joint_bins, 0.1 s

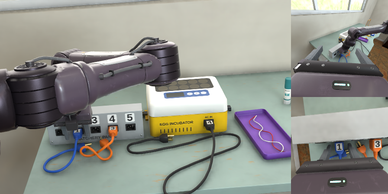R joints 80 67 -92 112 -67 -26 -38, 506 -304 45, 38 -8 -92, -20 -98 0, 53. L joints 48 37 -31 140 -60 -24 -84, 403 -59 344, 45 -85 -27, -88 -47 1, 110. Torso joints 681. Camera -641 -266 686, 88 -20 -42, -25 -97 -6

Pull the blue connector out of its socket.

128 128 128 128 128 128 128 40 128 128 128 128 128 128 128 255 128
